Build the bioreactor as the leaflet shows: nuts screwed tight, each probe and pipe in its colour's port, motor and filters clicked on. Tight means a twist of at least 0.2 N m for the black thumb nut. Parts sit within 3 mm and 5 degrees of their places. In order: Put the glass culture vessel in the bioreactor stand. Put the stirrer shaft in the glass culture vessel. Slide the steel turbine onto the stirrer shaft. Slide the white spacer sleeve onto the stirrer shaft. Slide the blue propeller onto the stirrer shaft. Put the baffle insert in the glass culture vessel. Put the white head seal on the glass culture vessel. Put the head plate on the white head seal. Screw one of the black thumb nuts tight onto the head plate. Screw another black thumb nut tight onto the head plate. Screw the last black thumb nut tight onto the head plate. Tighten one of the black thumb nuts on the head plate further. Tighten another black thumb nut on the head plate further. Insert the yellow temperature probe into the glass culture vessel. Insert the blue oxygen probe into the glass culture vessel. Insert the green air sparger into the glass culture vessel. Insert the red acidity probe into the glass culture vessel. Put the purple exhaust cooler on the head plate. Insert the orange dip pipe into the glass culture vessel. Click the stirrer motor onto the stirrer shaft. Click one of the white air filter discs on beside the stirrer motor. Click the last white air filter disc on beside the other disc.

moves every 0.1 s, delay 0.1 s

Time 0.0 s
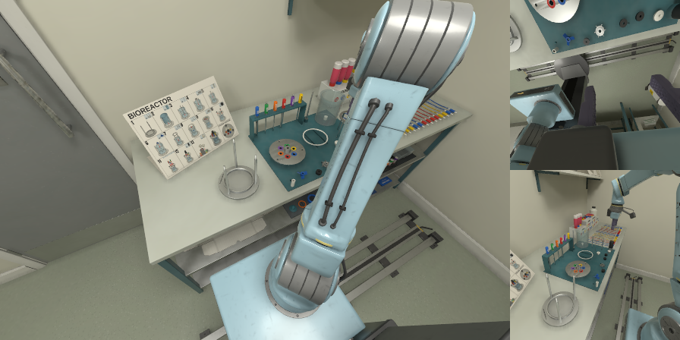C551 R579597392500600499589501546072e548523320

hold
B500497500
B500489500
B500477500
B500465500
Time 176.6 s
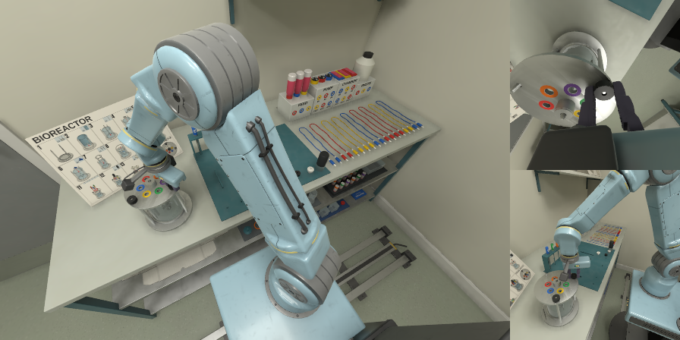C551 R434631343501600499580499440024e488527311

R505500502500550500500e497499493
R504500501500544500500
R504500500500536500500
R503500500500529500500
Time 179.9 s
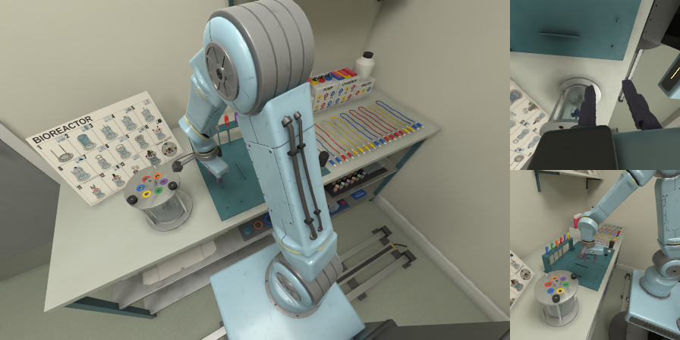C551 R468633356500600500575500434036e503522312

R546518515500463500500
R547518515500463500500
R546517515501464499500
R546517514501464499500
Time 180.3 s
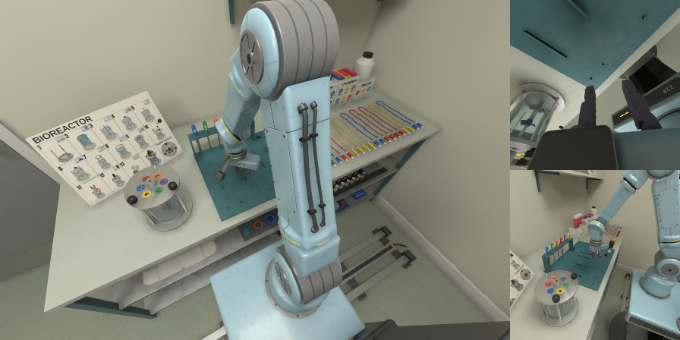C551 R488641362499600500599501484036e512523321

R546517514500464499500e531508523
R546517514500464499500
R546517515500464500500
R546518515500463500500
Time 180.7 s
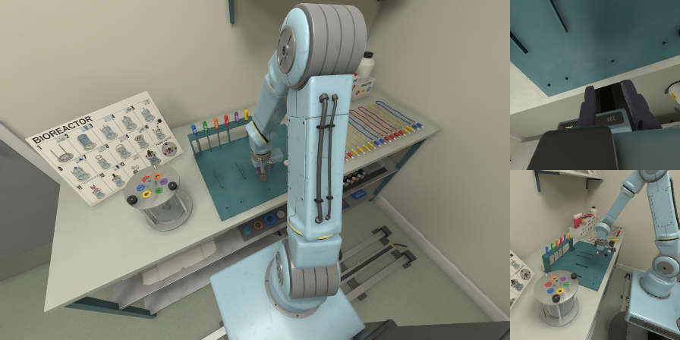C551 R508648369500600500593500537036e525527331

R546518514500464499500
R547518514501464499500
R546517515501465500500
R546517515500464500500
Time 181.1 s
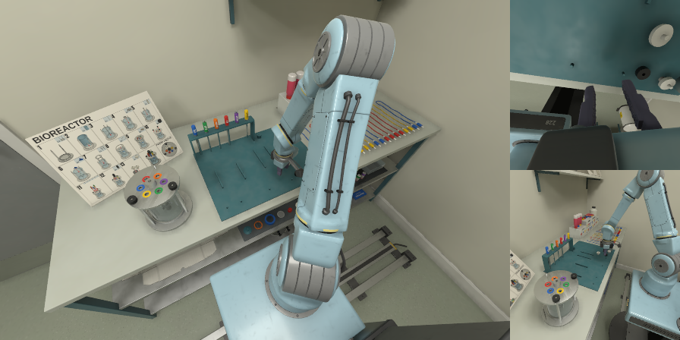C551 R528656375500600500559500581036e542533340

R544516513500466499500
R535513511500472499500
R524509508500481500500
R512505504501490500500
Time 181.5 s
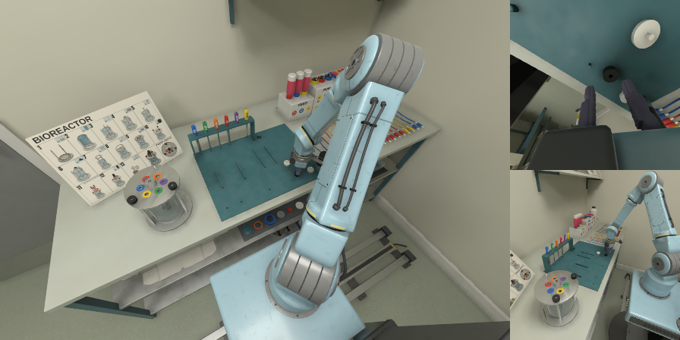C551 R546663382500600499513501599036e558541344

hold
R500499500
hold
hold
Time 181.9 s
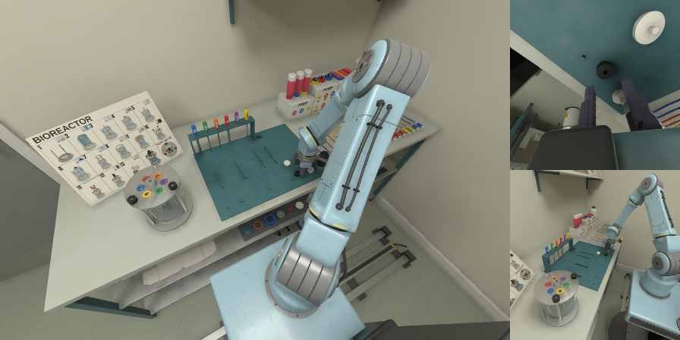C551 R550664383500600500504500600036e562542344

hold
hold
R495507500
R491515500
R492519501499500500500
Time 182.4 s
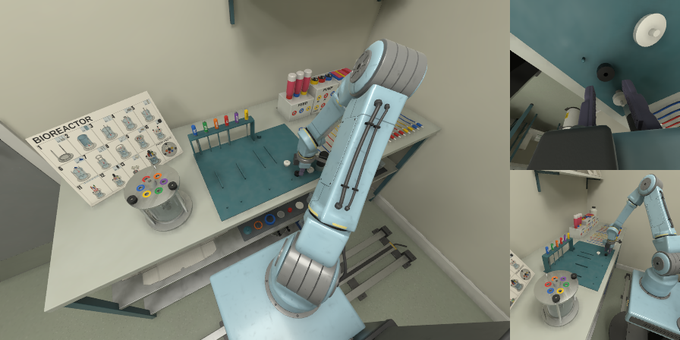C551 R548666383500600500504500600036e561542345

R496517501
R499512503
R500507505
hold
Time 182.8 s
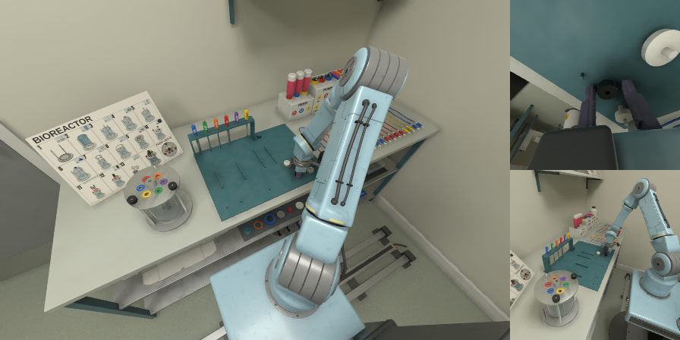C551 R547673383500600499504501600036e559547351

hold
R500500500
R500500500500500500464
hold
hold
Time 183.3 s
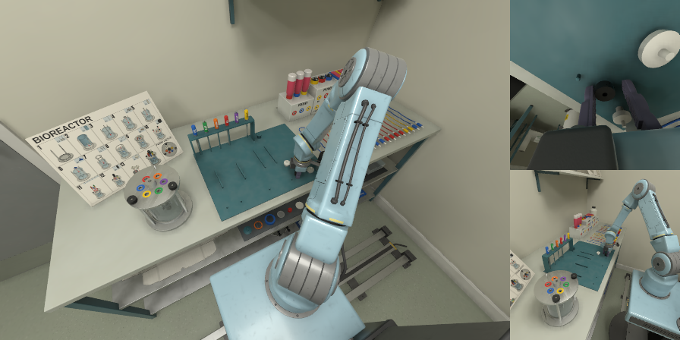C551 R547673384500600500504500600035e559548351

hold
hold
hold
hold
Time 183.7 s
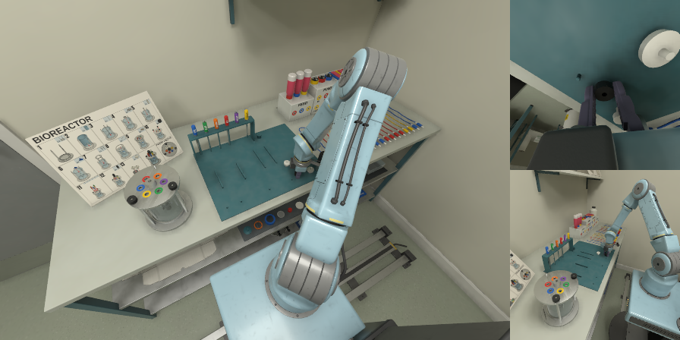C551 R547673384500600500504500600024e559548351

hold
R497488500
R491476499500499500500
R481476497500492500500
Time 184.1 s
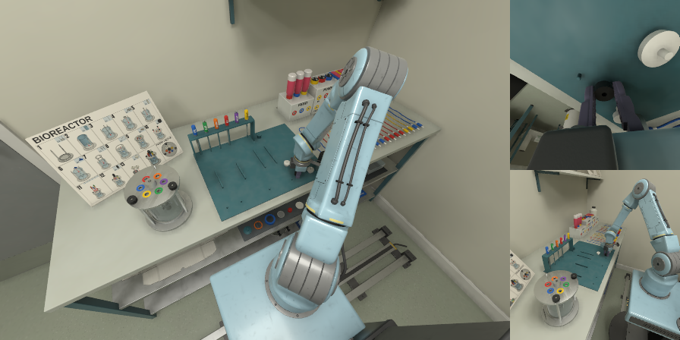C551 R546671384500600499504501600024e559547350

R470482495500485500500
R463485495500483500500
R460485494500482500500
R459485494500482500500
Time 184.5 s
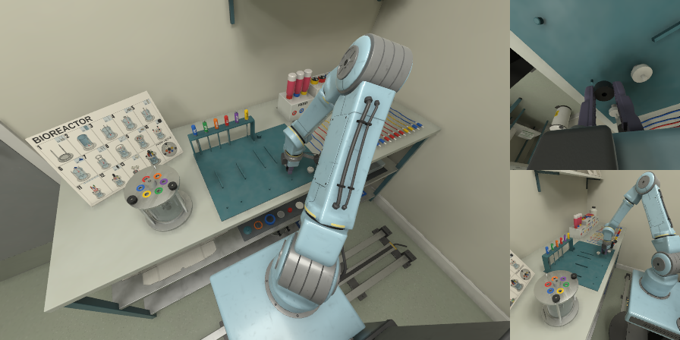C551 R535662382500600500486500599024e553540346

R457484493500482500500
R458484493500482500500
R458485494500482501500e488496497
R458485494500482501500e489497498
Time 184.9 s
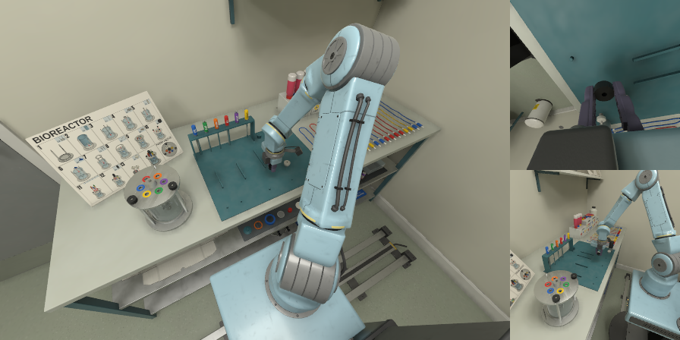C551 R517655379500600500460500592024e545536343

R459484494500482500500
R457483494500482500500
R458484494499482500500
R458485493499482500500
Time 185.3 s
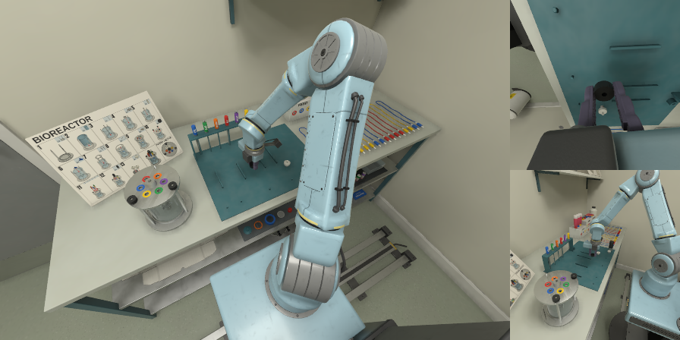C551 R498648376500600500436500577024e539534342

R459485493500482500500
R458484494500482501500
R458484494500482501500
R458485494500482500500
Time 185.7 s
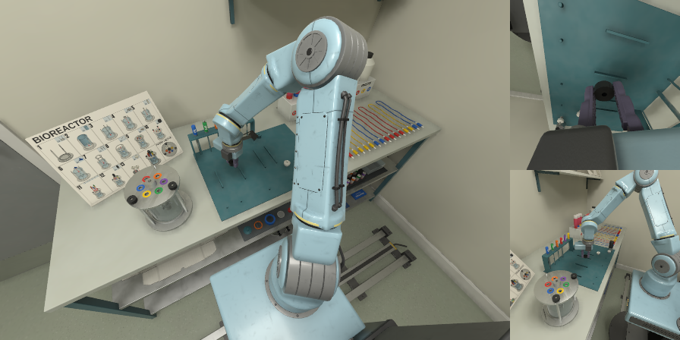C551 R480641373500600500417500556024e531534343

R458485493500482500500
R458485494500482500500
R459485494500482500500
R458485494500482500500
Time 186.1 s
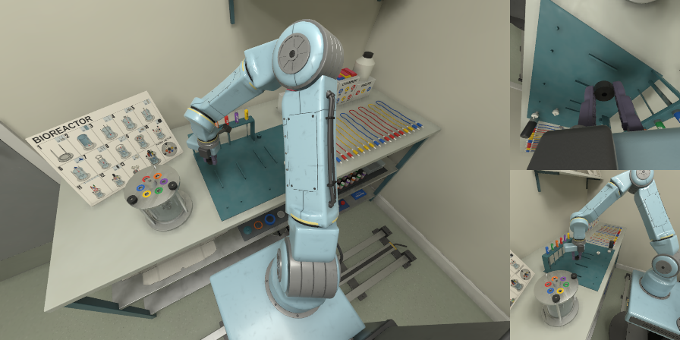C551 R462634370500600499405500532024e523536344

R459486494500482500500
R458487493500482500500
R458488493500482500500e476512508
R458489494500482500500
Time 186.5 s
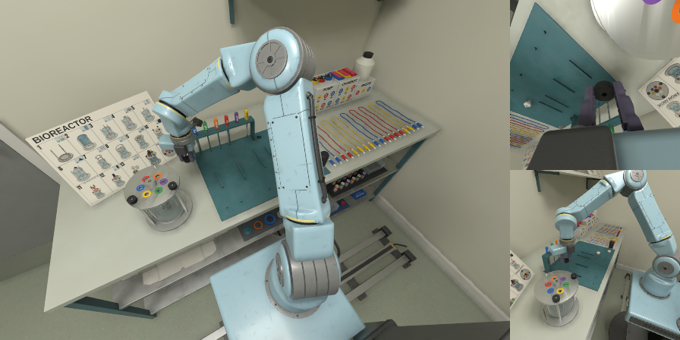C551 R443628367500600499400500504024e512539346

R458489494500482500500
R460490494500483500500
R463491494500484501500
R474499496500489501500
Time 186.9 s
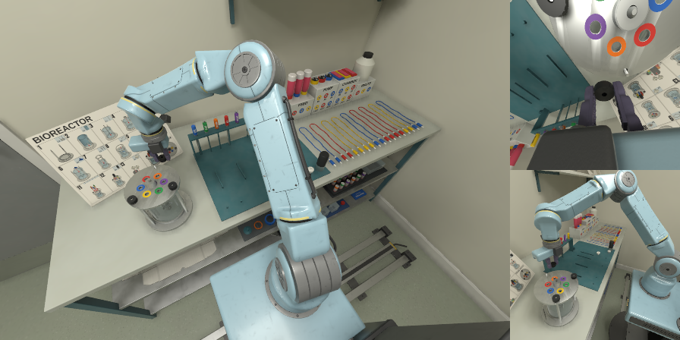C551 R425624364500600499403500477024e500545348

R487507498500494500500
R495506500
hold
hold
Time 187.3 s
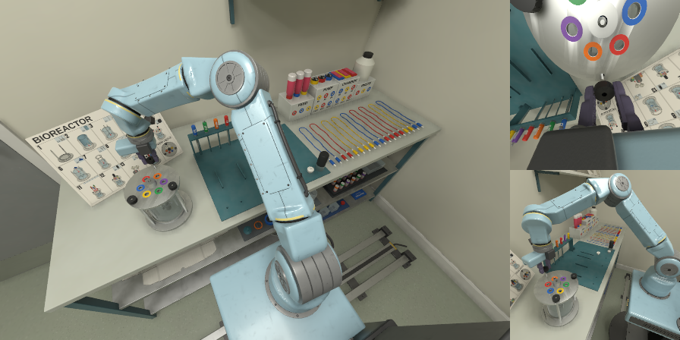C551 R418625363500600499406500466024e494549348

hold
hold
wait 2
R500506500
R500511500
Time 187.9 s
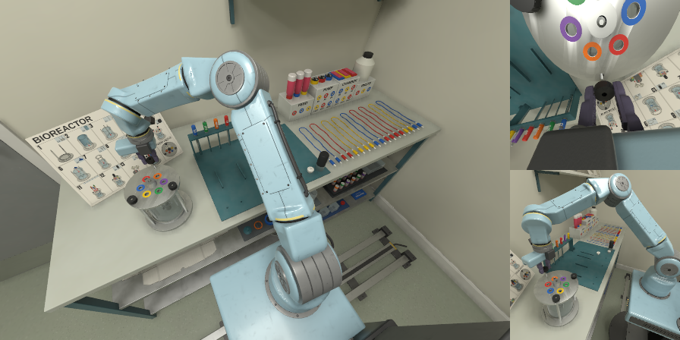C551 R417624363500600499406500466024e494548349

R500511500500500499500
R500509500
R500508500
R500511501
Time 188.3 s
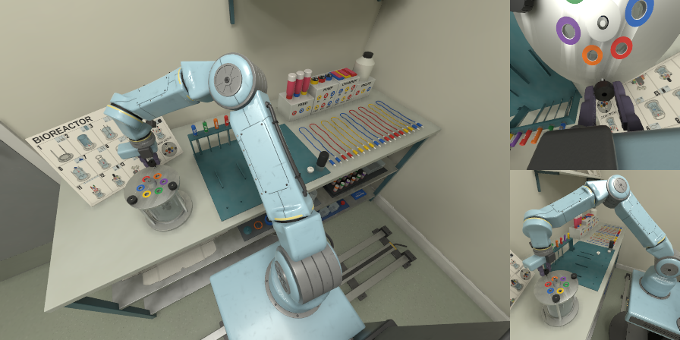C551 R417628363501600499406500466024e493550350

hold
hold
R500505500
R500499500
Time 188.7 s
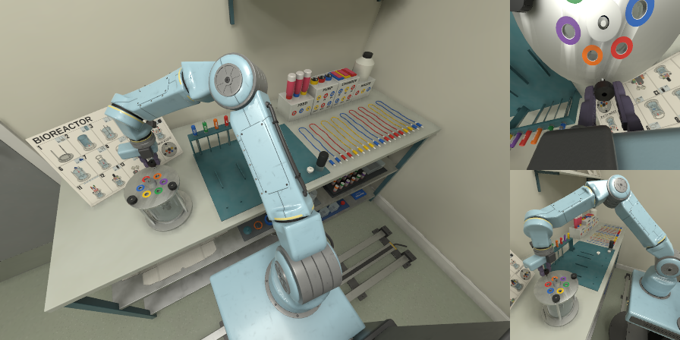C551 R417628363500600499406500466024e493550350

R500491500500500500500
R500485500
R500490500500500501500
hold
